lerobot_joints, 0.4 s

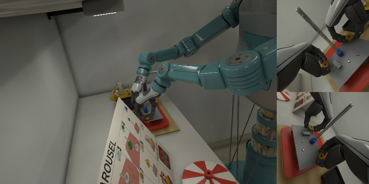R joints 55 23 -48 70 57 -60 -17, 596 -135 881, -1 -1 -100, 71 71 -1, 23, tips 15 28 125, 24 66 125, 6 67 125. L joints 74 6 -90 69 36 -65 72, 582 -11 884, 0 0 -100, -100 6 0, 24, tips 16 -27 125, 24 -65 125, 7 -65 125. Torso joints 346. Base. Camera 624 678 1338, -3 -90 -44, -99 9 -13
{"right_j1.pos": 54.5, "right_j2.pos": 23.3, "right_j3.pos": -48.0, "right_j4.pos": 70.0, "right_j5.pos": 57.2, "right_j6.pos": -59.9, "right_j7.pos": -16.7, "right_grip.pos": 24, "right_thumb_x.pos": 14.7, "right_thumb_y.pos": 28.0, "right_thumb_z.pos": 124.5, "right_index_x.pos": 24.0, "right_index_y.pos": 65.7, "right_index_z.pos": 124.7, "right_middle_x.pos": 6.3, "right_middle_y.pos": 66.6, "right_middle_z.pos": 125.0, "left_j1.pos": 74.3, "left_j2.pos": 6.1, "left_j3.pos": -90.2, "left_j4.pos": 68.8, "left_j5.pos": 35.7, "left_j6.pos": -65.0, "left_j7.pos": 72.0, "left_grip.pos": 25, "left_thumb_x.pos": 15.5, "left_thumb_y.pos": -26.6, "left_thumb_z.pos": 124.6, "left_index_x.pos": 24.0, "left_index_y.pos": -65.5, "left_index_z.pos": 125.0, "left_middle_x.pos": 6.6, "left_middle_y.pos": -65.2, "left_middle_z.pos": 125.1, "t1.pos": 345.8, "forward.pos": 0.0, "left.pos": 0.0, "turn_left.pos": 0.0}

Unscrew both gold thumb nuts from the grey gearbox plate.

{"right_j1.pos": 48.1, "right_j2.pos": 18.6, "right_j3.pos": -45.3, "right_j4.pos": 81.1, "right_j5.pos": 20.5, "right_j6.pos": -70.8, "right_j7.pos": 35.3, "right_grip.pos": 32, "right_thumb_x.pos": 14.8, "right_thumb_y.pos": 23.5, "right_thumb_z.pos": 124.5, "right_index_x.pos": 23.9, "right_index_y.pos": 68.7, "right_index_z.pos": 125.7, "right_middle_x.pos": 6.3, "right_middle_y.pos": 70.2, "right_middle_z.pos": 125.1, "left_j1.pos": 77.6, "left_j2.pos": 12.1, "left_j3.pos": -93.4, "left_j4.pos": 65.2, "left_j5.pos": 66.1, "left_j6.pos": -40.8, "left_j7.pos": 17.8, "left_grip.pos": 32, "left_thumb_x.pos": 15.5, "left_thumb_y.pos": -23.0, "left_thumb_z.pos": 124.6, "left_index_x.pos": 24.0, "left_index_y.pos": -68.5, "left_index_z.pos": 124.9, "left_middle_x.pos": 6.6, "left_middle_y.pos": -69.5, "left_middle_z.pos": 125.1, "t1.pos": 346.0, "forward.pos": 0.0, "left.pos": 0.0, "turn_left.pos": 0.0}
